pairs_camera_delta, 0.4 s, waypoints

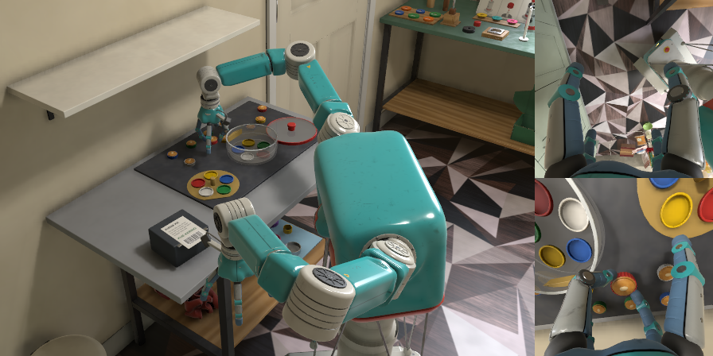R -180 -131 1931, 0 80 60, -100 -5 6, 31, tips 0 -22 123, 81 0 119, 0 23 123, -82 0 119. L -64 252 1271, 0 82 58, -8 -58 81, 126, tips 0 73 123, 73 0 123, 0 -73 123, -73 0 123. Base. Camera 1081, 0 -82 -57

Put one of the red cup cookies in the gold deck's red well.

R: position x=-23 y=+76 z=-78 rotation rx=-1.3 ry=-13.9 rz=-10.7 grip=-15 thumb thumb_x=+0 thumb_y=+6 thumb_z=-3 index index_x=+0 index_y=+0 index_z=+0 middle middle_x=+0 middle_y=-8 middle_z=-4 ring ring_x=+1 ring_y=+0 ring_z=+1 | L: position x=+0 y=+0 z=+0 rotation rx=-0.2 ry=+0.3 rz=-0.3 | base forward=-1 left=+0 turn_left=+0.0
